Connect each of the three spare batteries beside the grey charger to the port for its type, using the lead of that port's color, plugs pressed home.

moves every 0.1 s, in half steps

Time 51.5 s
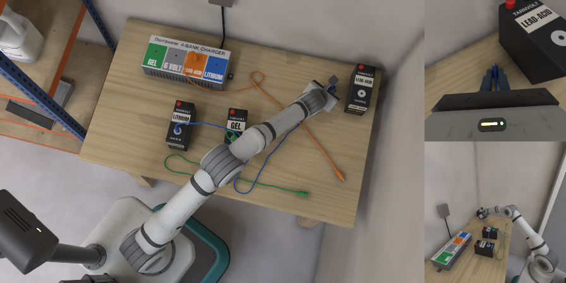C574 R583876408549569553576497434013e489804320

R451442509472464473500
R438454514467456469500
R432460514465454467500
R426466513465454465500
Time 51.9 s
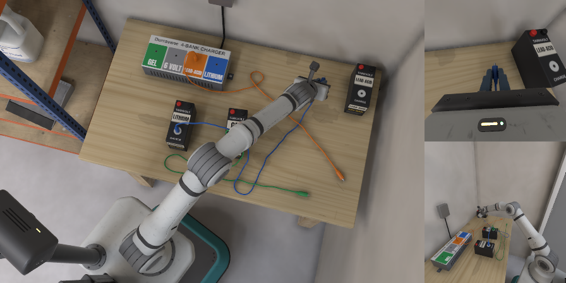C574 R572866411549570552586469460013e480795319

R424472515465454465500
R422476515465454467500
R422480515465454467500
R422482515465452467500
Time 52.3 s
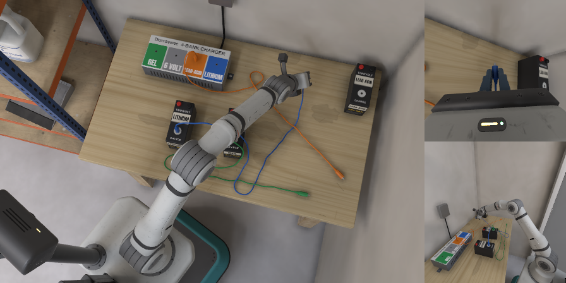C574 R556861414550570551582442499013e470787318

R422484515465452469500
R422486517463454468500
R420486517465454469500
R420486517465454467500
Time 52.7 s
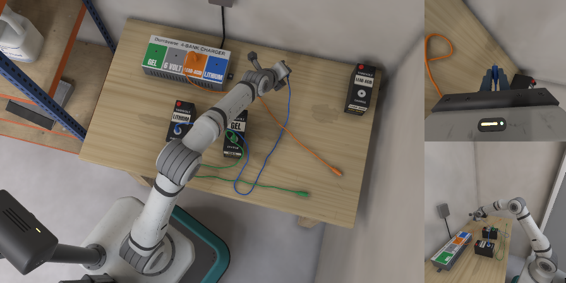C574 R541858417551571549560430538013e462782318

R422486515465454469500
R422488515463452468500
R420488515463452468500
R420488515465452469500
